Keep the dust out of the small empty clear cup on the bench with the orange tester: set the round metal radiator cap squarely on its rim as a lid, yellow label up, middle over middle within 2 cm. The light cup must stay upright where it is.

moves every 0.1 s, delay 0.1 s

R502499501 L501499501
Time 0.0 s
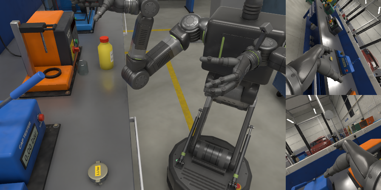C537 R460558446429521433432458560096t515488623i521606624m504606625r487607622l472604602e499636466 L553590398400507505504479598096t515512623i521394624m504394625r487393622l472396602e656589367

R502498499
R502498493502498501500
R503497481505495502500
R506497467510492502500e499495497 L502499500
R509496452513489503500e498491495
R514498440517486504500e498489494
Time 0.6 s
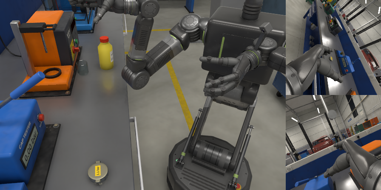C537 R461557437433526430428452550096t515488623i521606624m504606625r487607622l472604602e499634465 L553590398400507505503479598096t515512623i521394624m504394625r487393622l472396602e656589367

R518502430520482506500e499489491
R524507421524480507500e499487490
R529514415526479507500e499485490
R535522412528478507500e499482490
R539533413530477508500e499482489
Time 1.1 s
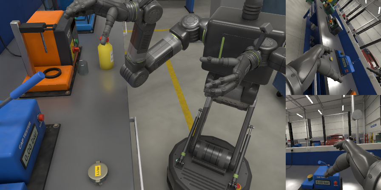C537 R471562400452548427425434506096t515488623i521606624m504606625r487607622l472604602e498627460 L553590398400507505503479598096t515512623i521394624m504394625r487393622l472396602e656589367

R540543416532476508500e499482489
R539552423532478508500e499481489
R536559432532479507500e499479491
R530566443532482506500e500479491
R522568455531484505500e500479492
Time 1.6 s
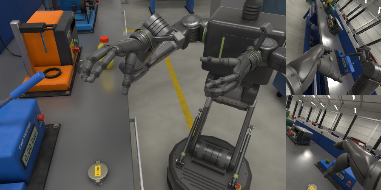C537 R489587362468579447442439445096t515488623i521606624m504606625r487607622l472604602e498618455 L553590398400507505504479598096t515512623i521394624m504394625r487393622l472396602e656589367

R513569467530487504500e500480493
R503566478527490504500e500481494
R494561487525492503500e500481495
R487555494522495502500e500482496
R482547500519497501500e500483496
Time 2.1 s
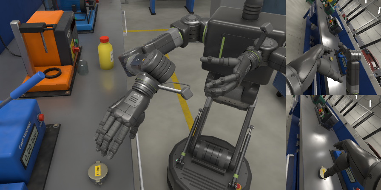C537 R492620350468593483458471414096t515488623i521606624m504606625r487607622l472604602e498608451 L554590398400507505504479598096t515512623i521394624m504394625r487393622l472396602e656589367

R479539504516499501500e500485497
R478530507514500501500e500486498
R479523508511501502500e501490497
R481516507508501501500e501492498
R486510506505501501500e500494500
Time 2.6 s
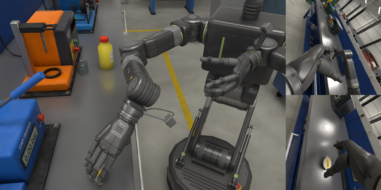C537 R482637353467594507459492409096t515488623i521606624m504606625r487607622l472604602e498602450 L553590398400507505504479598096t515512623i521394624m504394625r487393622l472396602e656589367

R490506505503501500500e500495499
hold
hold
R501498501500500501500
hold
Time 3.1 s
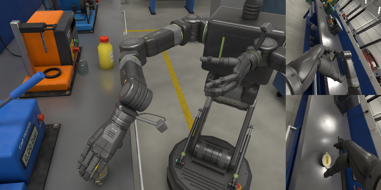C537 R478640355467594511458496409096t515488623i521606624m504606625r487607622l472604602e498601451 L553590398400507505504479598096t515512623i521394624m504394625r487393622l472396602e656589367

hold
hold
hold
R502498501
hold
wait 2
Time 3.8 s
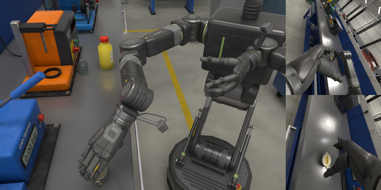C537 R478640355466593511458495409096t515488623i521606624m504606625r487607622l472604602e498601450 L554590398400507505504479598096t515512623i521394624m504394625r487393622l472396602e656589367

R497503503t500503501i500497501m500497500r500497500l500498501
R493509504t500508501i500492501m500491500r500491500l500494503
R490518505t500512501i500489501m500488500r500488500l500492504
R490522504t500506502i500496501m500498500r500494500l500495503
R493522503t500518502i500490501m500495500r500495500l500496502
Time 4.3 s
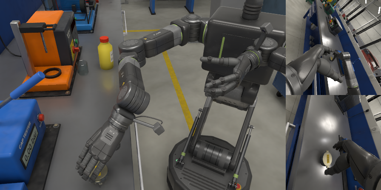C537 R475646356466593511458496409083t515498625i521596626m504597625r488596622l472597606e497604452 L553590398400507505504479598096t515512623i521394624m504394625r487393622l472396602e656589367

R496517502t500502500i500497500r500498500l501500500
R499512501t500513500i500494500m500495500l500498501
R500508501t501524498i500489500m500492500
Rt500495498i500502499m500499500
Rt500487498m500501500
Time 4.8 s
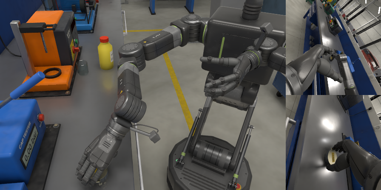C537 R474652356466593511458495409058t515516626i521588626m504590625r488594622l472595607e497607453 L554590398400507505504479598096t515512623i521394624m504394625r487393622l472396602e656589367

Rt500481498i500507499
Rt500492499i500503500
Rt500498500
Rt500508500i500493500m500494500r500495500l501495502
Rt500514500i500489500m500489500r500489500l501490502
Ri500489500m500488500r500488500l500489502
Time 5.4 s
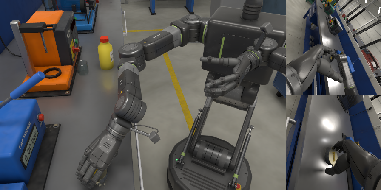C537 R474652356466593511458495409072t515503624i521590626m504590625r488592622l472592608e497607453 L553590398400507505504479598096t515512623i521394624m504394625r487393622l472396602e656589367

R500499501t500511500i500489500m500489500r500488500l500490500
Rt500504500i500498500m500499500r500494500l500496500
Rt501511499i500496499m500499499
Rt501519498i500494499m500498499
Ri500492499m500496499
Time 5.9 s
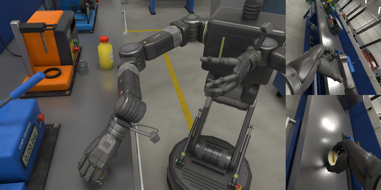C537 R474652356466593511458495409055t515513624i521583625m504583625r488579622l473581609e497607453 L554590398400507505504479598096t515512623i521394624m504394625r487393622l472396602e656589367

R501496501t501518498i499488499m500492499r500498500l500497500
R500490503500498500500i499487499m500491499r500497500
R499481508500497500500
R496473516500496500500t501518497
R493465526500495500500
